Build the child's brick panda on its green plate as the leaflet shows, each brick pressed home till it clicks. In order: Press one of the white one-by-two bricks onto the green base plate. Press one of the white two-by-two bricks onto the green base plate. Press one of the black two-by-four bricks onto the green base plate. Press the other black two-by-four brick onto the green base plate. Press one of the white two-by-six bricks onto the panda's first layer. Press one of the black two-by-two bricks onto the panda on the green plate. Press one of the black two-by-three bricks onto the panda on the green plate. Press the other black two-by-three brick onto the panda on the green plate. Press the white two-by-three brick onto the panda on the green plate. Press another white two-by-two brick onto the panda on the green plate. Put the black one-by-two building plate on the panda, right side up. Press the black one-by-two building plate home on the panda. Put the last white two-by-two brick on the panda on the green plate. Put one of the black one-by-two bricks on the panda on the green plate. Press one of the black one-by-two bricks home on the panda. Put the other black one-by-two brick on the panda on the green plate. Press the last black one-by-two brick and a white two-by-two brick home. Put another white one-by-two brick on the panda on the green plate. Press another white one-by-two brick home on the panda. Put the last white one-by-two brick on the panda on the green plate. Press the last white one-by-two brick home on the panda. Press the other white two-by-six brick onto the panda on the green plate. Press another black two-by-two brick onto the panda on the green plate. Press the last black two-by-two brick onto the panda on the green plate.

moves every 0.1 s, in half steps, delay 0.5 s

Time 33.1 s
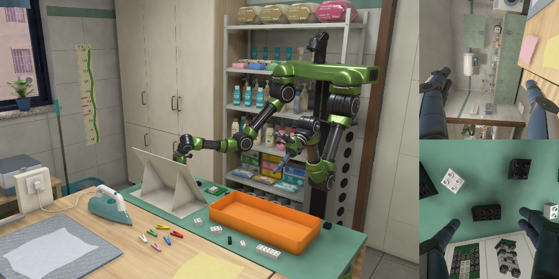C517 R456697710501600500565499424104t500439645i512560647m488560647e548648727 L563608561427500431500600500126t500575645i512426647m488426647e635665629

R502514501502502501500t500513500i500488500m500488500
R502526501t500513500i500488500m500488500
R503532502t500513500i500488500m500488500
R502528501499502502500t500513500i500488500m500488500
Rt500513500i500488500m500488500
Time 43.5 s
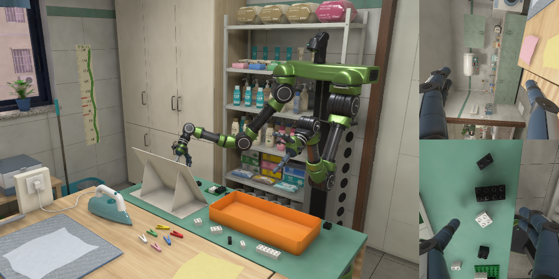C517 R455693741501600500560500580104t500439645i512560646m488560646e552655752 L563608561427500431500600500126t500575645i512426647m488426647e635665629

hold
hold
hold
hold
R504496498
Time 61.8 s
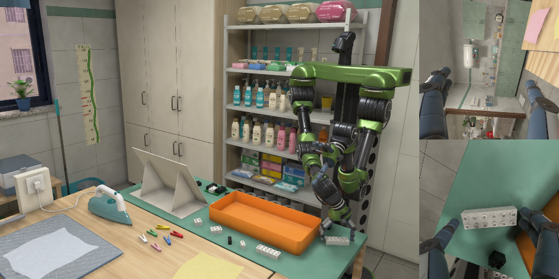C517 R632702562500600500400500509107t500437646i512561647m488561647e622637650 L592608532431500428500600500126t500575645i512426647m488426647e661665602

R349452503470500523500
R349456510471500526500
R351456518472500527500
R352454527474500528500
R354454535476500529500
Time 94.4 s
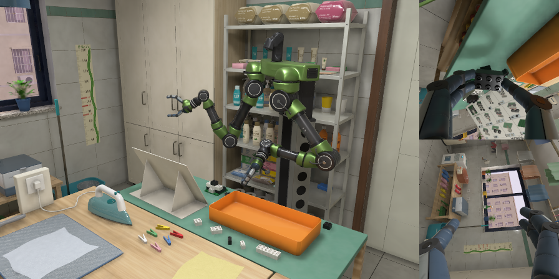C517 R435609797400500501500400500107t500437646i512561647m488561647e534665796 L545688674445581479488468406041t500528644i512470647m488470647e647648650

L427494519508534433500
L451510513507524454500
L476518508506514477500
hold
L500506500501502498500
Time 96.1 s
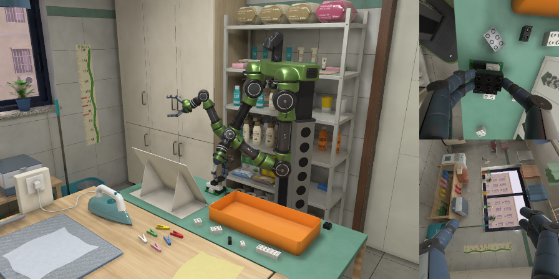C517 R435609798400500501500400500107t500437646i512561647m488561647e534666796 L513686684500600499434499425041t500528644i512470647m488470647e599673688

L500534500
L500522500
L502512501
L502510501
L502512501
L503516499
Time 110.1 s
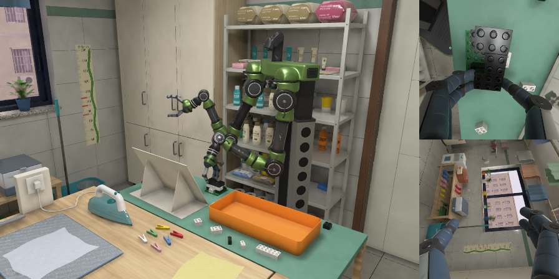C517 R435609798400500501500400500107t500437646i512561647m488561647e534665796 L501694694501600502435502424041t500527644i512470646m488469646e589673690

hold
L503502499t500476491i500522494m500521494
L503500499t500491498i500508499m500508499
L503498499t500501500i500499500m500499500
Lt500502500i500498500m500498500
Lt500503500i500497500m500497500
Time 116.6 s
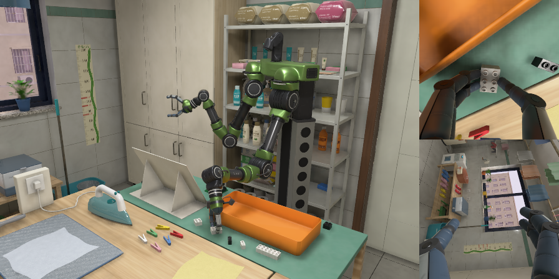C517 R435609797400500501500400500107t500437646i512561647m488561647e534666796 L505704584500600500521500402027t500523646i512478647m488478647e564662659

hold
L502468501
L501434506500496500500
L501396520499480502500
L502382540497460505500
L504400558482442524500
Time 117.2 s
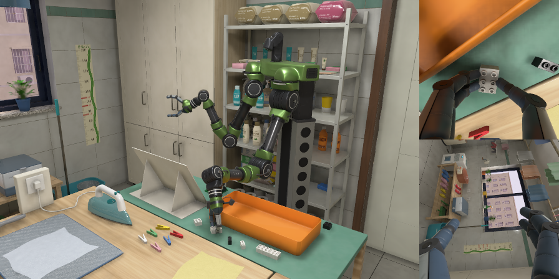C517 R435609797400500501500400500107t500437646i512561647m488561647e534666796 L505704584500600500521500402025t500520644i512478647m488478646e564662659

L506436574467430545500
L512470583462422564500
L512486587469420575500
L510496589482420582500
L509500590497424584500
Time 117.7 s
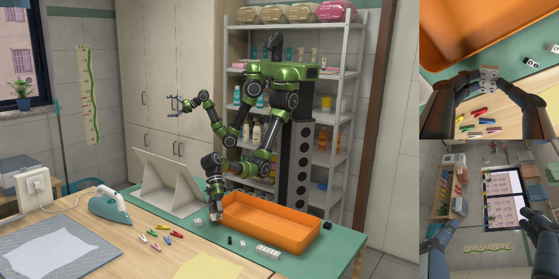C517 R435609797400500501500400500107t500437646i512561647m488561647e534666796 L505686588497600498536499407025t500520644i512478647m488478646e562661658

L508502592513426585500
L509502595530428585500
L508502599547432582500t500472486m500528488
L508500599559436578500
L505500600572438569500
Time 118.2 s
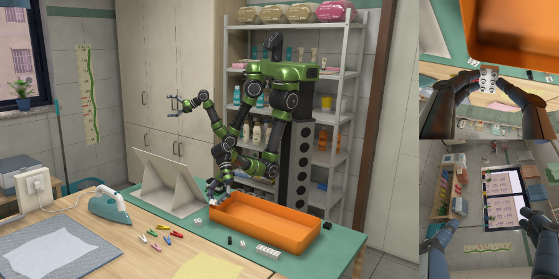C517 R435609798400500501500400500107t500437646i512561647m488561647e534666796 L505680606460584463581514443025t500520644i512478647m488478646e577670676

L504498602583442560500
L504498602589442550500
L503498600594444543500
L504496599596442533500
L502496598598440522500
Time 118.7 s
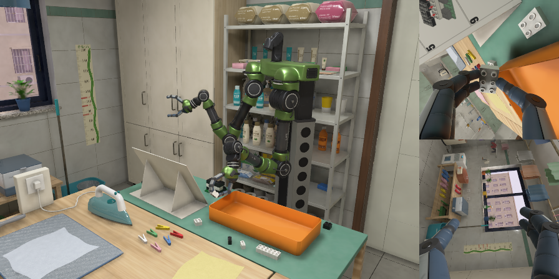C517 R435609797400500501500400500107t500437646i512561647m488561647e534666796 L506680628436562454570572500025t500520644i512478647m488478646e596673688

L500494597598436505500
L500496594594432488500
L497494592587428474500
L496494589578424463500
L494496588564420451500
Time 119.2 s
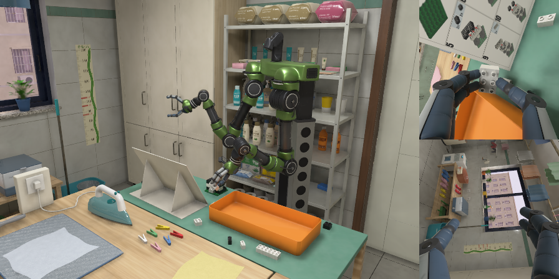C517 R435609797400500501500400500107t500437646i512561647m488561647e534666796 L507680650433566466525563573025t500520644i512478647m488478646e605672694

L496498586550418440500
L496504582535418437500
L497510577521422440500
L499522559511438459500
L501530542503458481500
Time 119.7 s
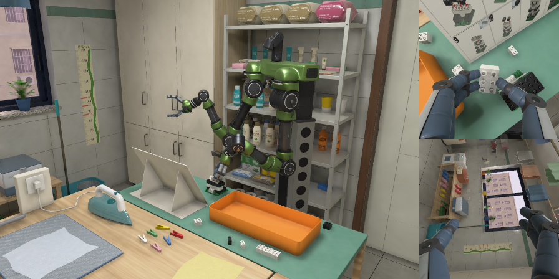C517 R435609797400500501500400500107t500437646i512561647m488561647e534666796 L507680671459590486477505597025t500520644i512478647m488478646e603673691

L504526519501478496500
Lt500472487i500529487
hold
hold
hold
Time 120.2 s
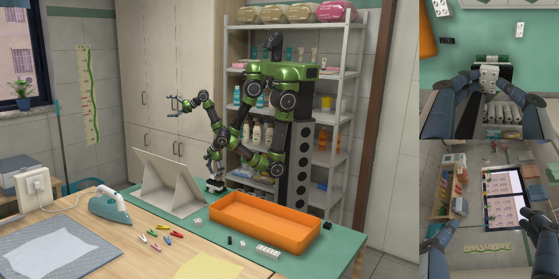C517 R434609797400500501500400500107t500437646i512561647m488561647e534666796 L506683688504600496429506570025t500520644i512478647m488478646e589673687

hold
hold
hold
L503500499
hold
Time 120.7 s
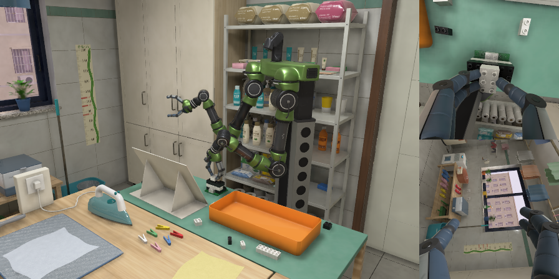C517 R435609797400500501500400500107t500437646i512561647m488561647e534666796 L507686689505600496425507565025t500520644i512478647m488478646e591673688

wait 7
L503502502502500501500
L503506502
L504510501
L503510499
L503512499
L502514501
L502520501t500473488m500529487
L501522498
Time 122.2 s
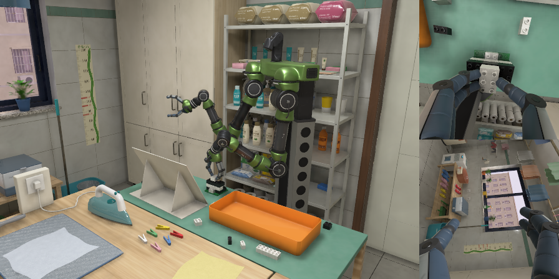C517 R435609798400500501500400500107t500437646i512561647m488561647e534666796 L507686690505600497425506566025t500520644i512478647m488478646e592673688

L501520498
Lt500470485i500527489m500526490
L502512501
L502508501
L503506499
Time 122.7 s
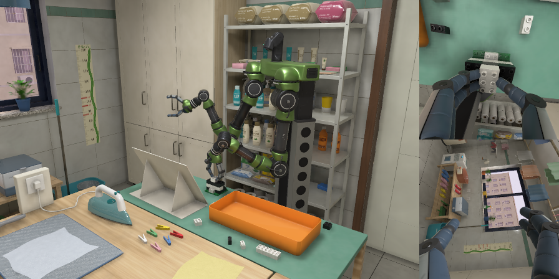C517 R435609798400500501500400500107t500437646i512561647m488561647e534665796 L507688690504600497425506565025t500520644i512478646m488478646e593673688

hold
hold
L503504499t500477490i500521493m500520493
L503500499t500492497i500508498m500507498
L503498499t500501500i500499500m500499500
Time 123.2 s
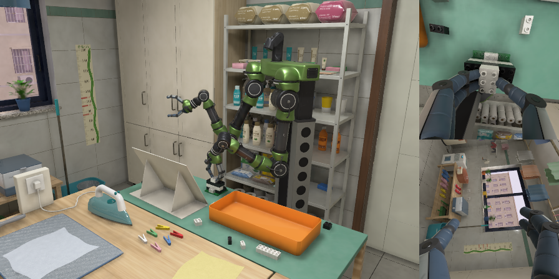C517 R435609798400500501500400500107t500437646i512561647m488561647e534666796 L507688690504600497425506565025t500519644i512478646m488477646e593673688

Lt500502500i500498500m500498500
Lt500503500i500497500m500497500
L502496501t500503500i500496500m500496500
L502476501t500514501i500489500m500489500
L497456505500502500500t500521501i500482500m500482500
L472446524502516501500t500519501
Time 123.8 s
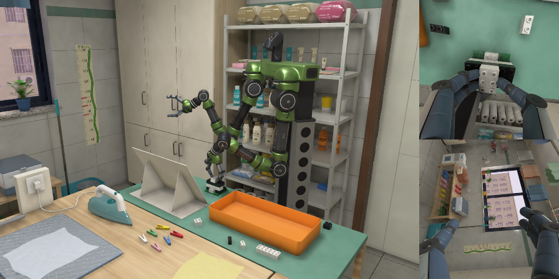C517 R435609798400500501500400500107t500437646i512561647m488561647e534666796 L507688689505600497425506565028t500521644i512476647m488476646e593673688

L443454549503534502500
L417478574504550501500
L401504588504558501500
L393522595504562501500
L392530596505564503500
L394534598505564503500
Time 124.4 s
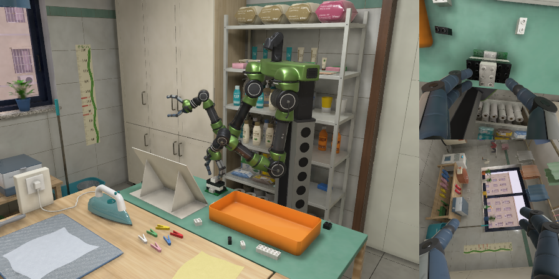C517 R435609797400500501500400500107t500437646i512561647m488561647e534666796 L505682691504600497426505568063t500540645i512460647m488460647e588673688

L394536598505562503500
L396540594505560503500
L405546588504558505500
L431552564504544505500
L457554539502526504500
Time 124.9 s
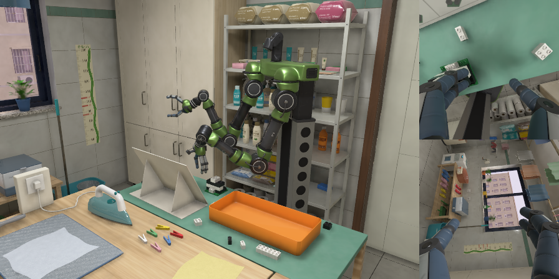C517 R435609798400500501500400500107t500437646i512561647m488561647e534666796 L484683709503600498462503592071t500545645i512456647m488456646e565667690

L482540517503512502500
L495520504
hold
hold
hold
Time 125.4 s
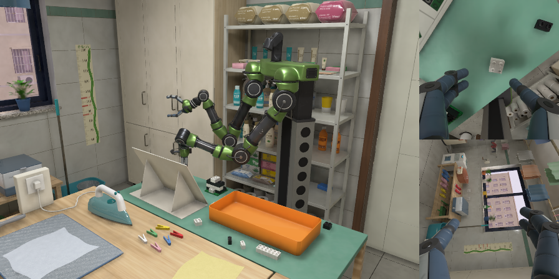C517 R435609798400500501500400500107t500437646i512561647m488561647e534666796 L461692729501600499506501600071t500545645i512456647m488456646e543656698

hold
hold
hold
hold
hold
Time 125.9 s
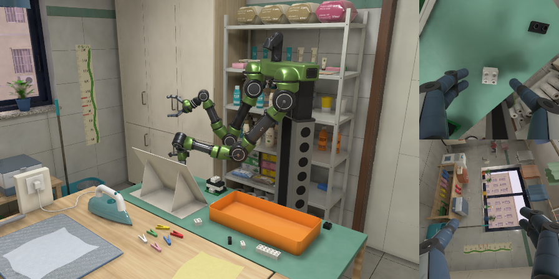C517 R435609798400500501500400500107t500437646i512561647m488561647e534666796 L459698732500600500511500599071t500545645i512456647m488456646e541654699

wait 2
L503514502499500502500t500492500i500507500m500508500
L502528504t500488500i500512500m500512500
L502534504t500488500i500512500m500512500
L502528501t500488500i500512500m500512500
L503516499t500488500i500512500m500512500
Lt500488500i500512500m500512500
L503500499t500489500i500512500m500512500
Lt500492498i500507498m500506499
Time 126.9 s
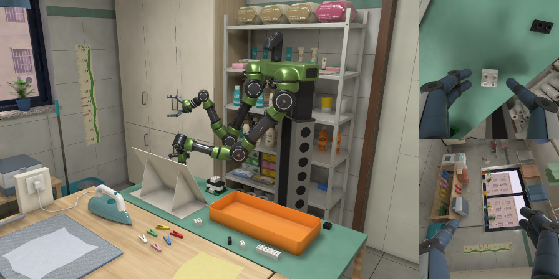C517 R435609798400500501500400500107t500437646i512561647m488561647e534666796 L459701732500600500511500599056t500537645i512464647m488464646e542655699

Lt500481492i500515494m500514495
Lt500471485i500523490m500523490
Lt500470485i500524490m500524490
L504494498502502501500t500470484i500527489m500526489
L507472493502510508500m500527489
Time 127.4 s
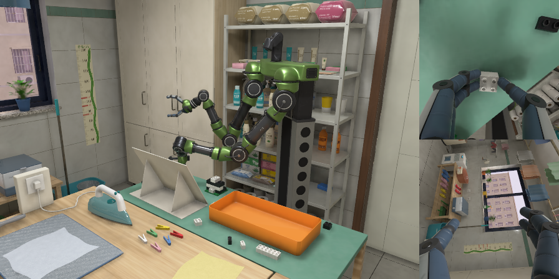C517 R435609798400500501500400500107t500437646i512561647m488561647e534666796 L459704732500600500511500599028t500523646i512478647m488478647e542655699

L515450488504522519500t500471485
L528442476504544544500
L542452463504566565500
L553462453497580577500
L557470451484586581500
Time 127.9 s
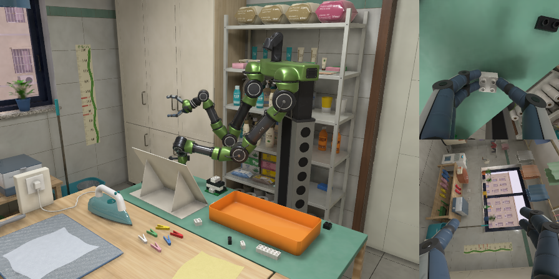C517 R435609798400500501500400500107t500437646i512561647m488561647e534666796 L459703732499600500512500599025t500520644i512478646m488478647e542655699

L558474450468588577500
L559478451455586571500
L560478449440584561500
L562476447427582552500
L563474446417578545500
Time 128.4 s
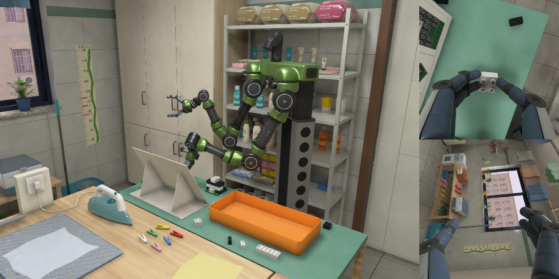C517 R435609798400500501500400500107t500437646i512561647m488561647e534666796 L465693726460591509550513586025t500520644i512478646m488478647e558664694

L563474446410576538500
L561474445406574526500
L560472446401572515500
L558472445401572504500
L557472447401574494500
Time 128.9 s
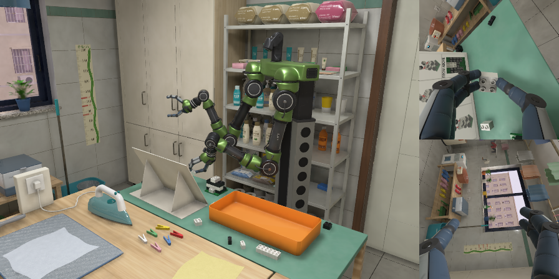C517 R435609798400500501500400500107t500437646i512561647m488561647e534666796 L478687714428568516569568525025t500520644i512478646m488478647e582672691

L556474446405576484500
L554476447410578473500
L551478450417582462500
L549480451427586451500
L547482452441588441500
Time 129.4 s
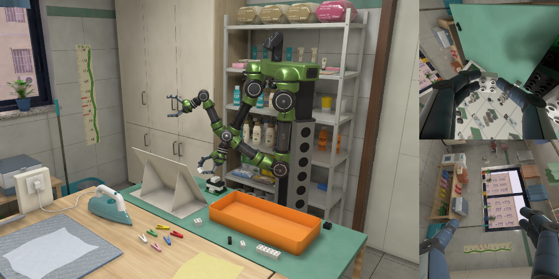C517 R435609798400500501500400500107t500437646i512561647m488561647e534666796 L491681702426566511546562437025t500520644i512478646m488478647e597673688

L544486452452590435500
L540494455466590432500
L538504458480584433500
L529520467490566450500
L522530478494544472500
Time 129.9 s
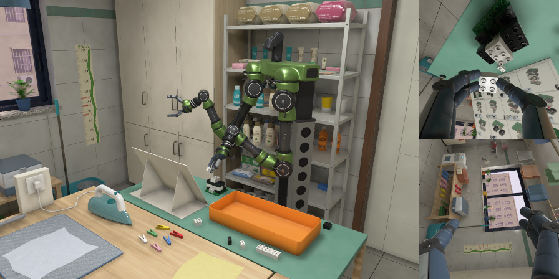C517 R435609798400500501500400500107t500437646i512561647m488561647e534666796 L503677691452588503497502400025t500520644i512478646m488478647e601673687

L515528488498524489500t500472486m500527488
hold
hold
hold
hold
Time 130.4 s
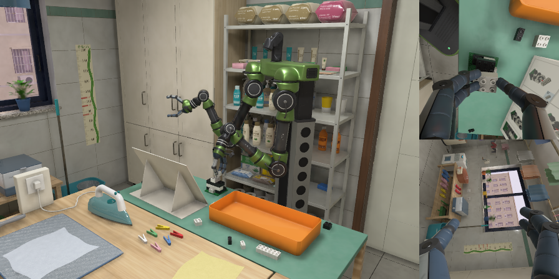C517 R435609798400500501500400500107t500437646i512561647m488561647e534666796 L512678682498600500439499421025t500520644i512478646m488478647e593673689

hold
hold
hold
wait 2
L498500499504502498500
L498502499508504496500
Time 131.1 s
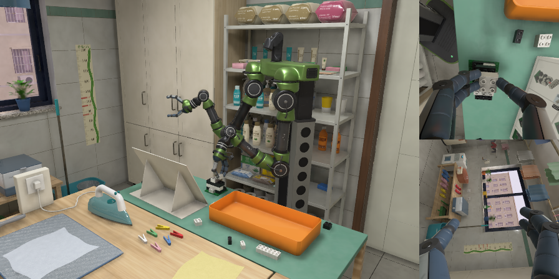C517 R435609798400500501500400500107t500437646i512561647m488561647e534666796 L513681681501600500433500425025t500520644i512478646m488478646e596673689

L499518497508502496500
L501532498
L502534501503500499500
L502524501
L500512500
L500510500
L500512500
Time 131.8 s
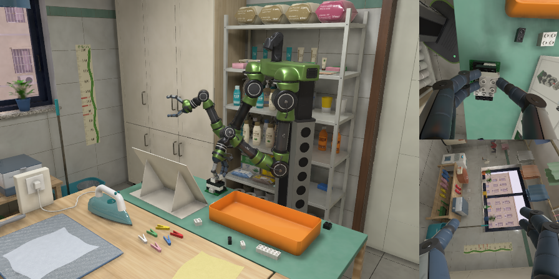C517 R435609798400500501500400500107t500437646i512561647m488561647e534666796 L513683681503600503432504426025t500520644i512478646m488478646e595673689

L502516501
L503518499
L502522501
hold
Lt500471485m500526490
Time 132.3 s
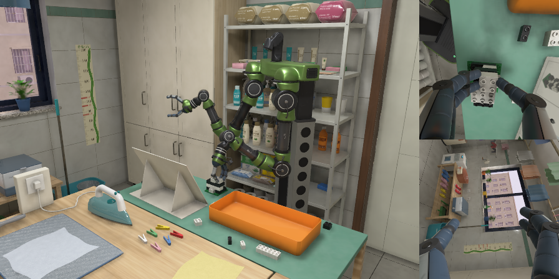C517 R435609798400500501500400500107t500437646i512561647m488561647e534666796 L512687681503600504432505427025t500520644i512478646m488478646e598673689

L503512499
L503506499
hold
hold
hold
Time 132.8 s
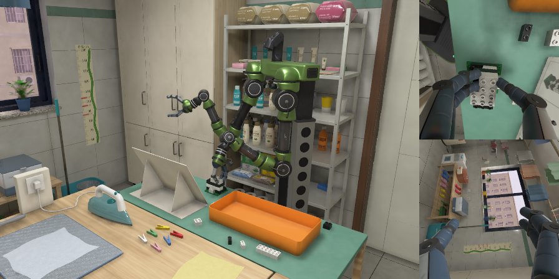C517 R435609798400500501500400500107t500437646i512561647m488561647e534665796 L513689681502600504432505427024t500520643i512478646m488478646e599673689

L502502501t500477490i500520493m500520493
L502500501t500492497i500507498m500507498
L502498501t500501500i500499500m500499500
Lt500502500i500498500m500498500
Lt500503500i500497500m500497500
L503494499t500503500i500496500m500496500
L503474499t500508501i500494500m500494500
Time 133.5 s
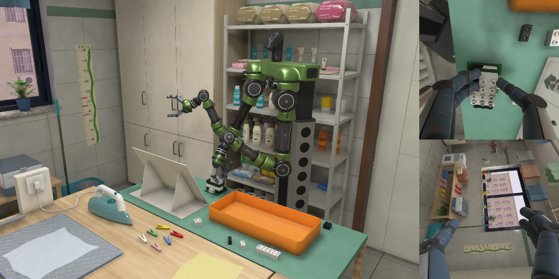C517 R435609798400500501500400500107t500437646i512561647m488561647e534666796 L513688681503600504432505427025t500520643i512478646m488478646e599673689

L501452491
L491448456499496502500t500506501
L482462416496492502500t500503501
L475496380496488502500
L471530363494486501500
L472556359495484504500
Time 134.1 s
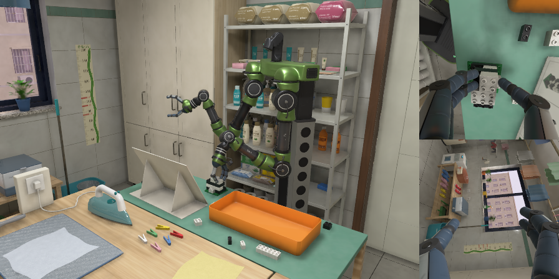C517 R435609798400500501500400500107t500437646i512561647m488561647e534666796 L513687681503600504432505427035t500525644i512473647m488473647e598673689

L475568368495486504500
L482572401495490504500
L489568437496494502500
L496548471
hold
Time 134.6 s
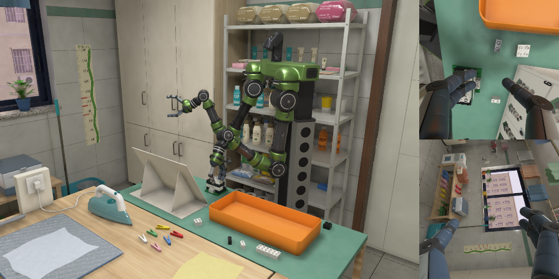C517 R435609798400500501500400500107t500437646i512561647m488561647e534666796 L508682663502600503437503422045t500532645i512469647m488470647e590673687

hold
hold
L502500501
hold
hold
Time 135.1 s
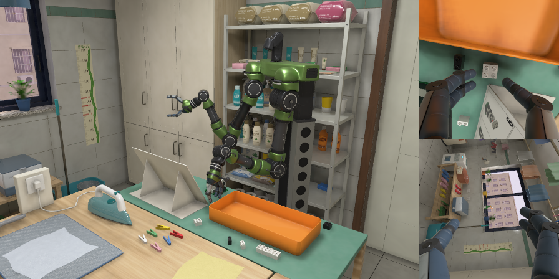C517 R435609797400500501500400500107t500437646i512561647m488561647e534666796 L504697642501600501443501418045t500532645i512469647m488470647e589673685

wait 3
L502514501
L501528503
L501536503
L501530503499500502500
L502520501
hold
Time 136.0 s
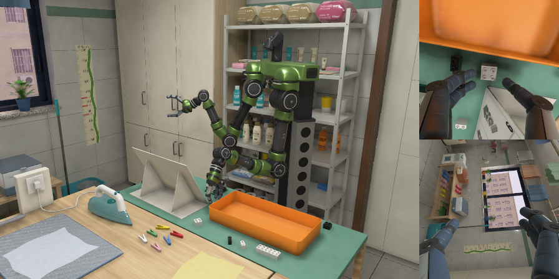C517 R435609797400500501500400500107t500437646i512561647m488561647e534666796 L504698642500600500443500418045t500532645i512469647m488470647e590673686

hold
hold
Lt500496500i500504500m500504500
Lt500488500i500512500m500512500
Li500512500
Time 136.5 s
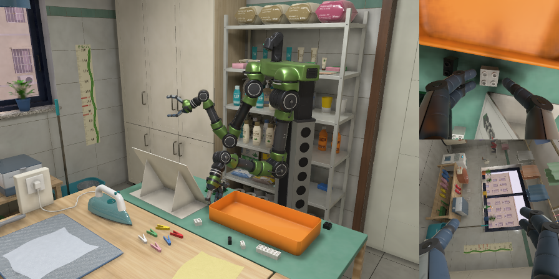C517 R435609797400500501500400500107t500437646i512561647m488561647e534666796 L504704642500600500443500418045t500532645i512469647m488470647e591673687

Lt500495500i500504500m500504500
Lt500491497i500507498m500507498
Lt500479491i500516494m500516494
Lt500469483i500525489m500525489
Lt500470484i500525489m500525489
Lt500471485i500527489m500527489
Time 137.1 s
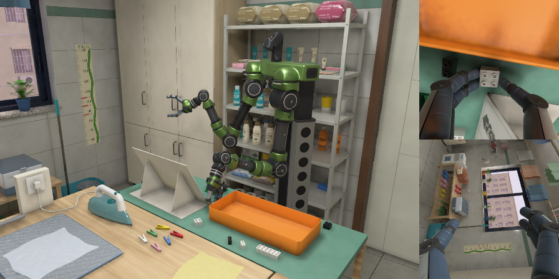C517 R435609797400500501500400500107t500437646i512561647m488561647e534666796 L504704642500600500443500418029t500523646i512477647m488477647e592673687

Lt500472486
hold
Lt500474488i500525490m500525490
Lt500480492i500520493m500521493
Lt500481493m500520493
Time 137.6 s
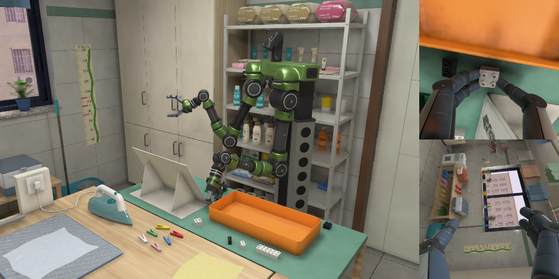C517 R435609797400500501500400500107t500437646i512561647m488561647e534666796 L504704642500600500443500418025t500520643i512478646m488478646e592673687

L503492499
L503466499t500480492i500519493
L501432506
L497402529501502498500
L494392559501504498500
L489408599502506497500t500477490i500522492m500522492
L488436629505508496500t500474488i500524490m500524490
L487456650505508496500t500471486i500526489m500527489
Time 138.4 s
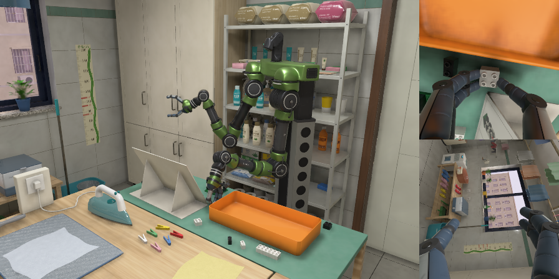C517 R435609797400500501500400500107t500437646i512561647m488561647e534666796 L504702642499600500443500418025t500521644i512478646m488478646e591673686

L487466657505508496500
L486474654505508496500i500526489
L485486644505508496500
L490508609505506496500
L495524569
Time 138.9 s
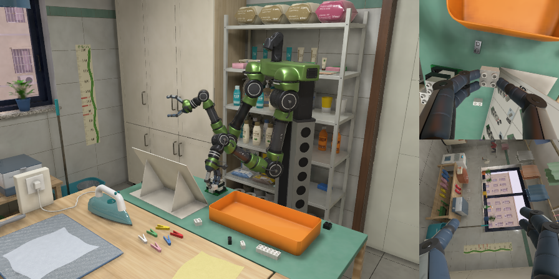C517 R435609797400500501500400500107t500437646i512561647m488561647e534666796 L502683657500600501440501420025t500521644i512478646m488478646e584672686

L499526533
Lt500476490i500522491m500522491
Lt500480492i500519493m500519493
hold
hold
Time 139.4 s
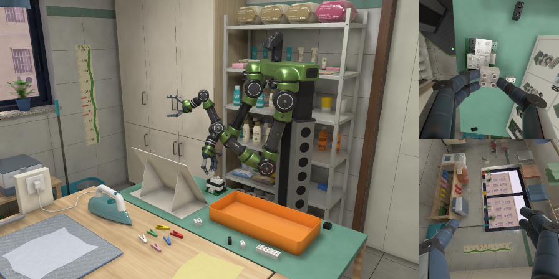C517 R435609798400500501500400500107t500437646i512561647m488561647e534666796 L498678689503600503436504424025t500520644i512479646m488479646e578671691

hold
hold
hold
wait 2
L503500499501502503500
L503502502
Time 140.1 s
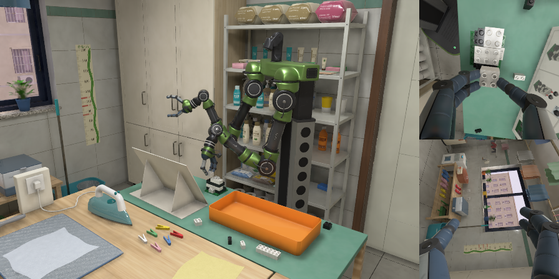C517 R435609798400500501500400500107t500437646i512561647m488561647e534666796 L498681694504600504435506424025t500521644i512478646m488478646e579671692

L503516502
L502528501499500502500
L503530499
L504522498
L504514498
L503510499
L503512499
L503514499
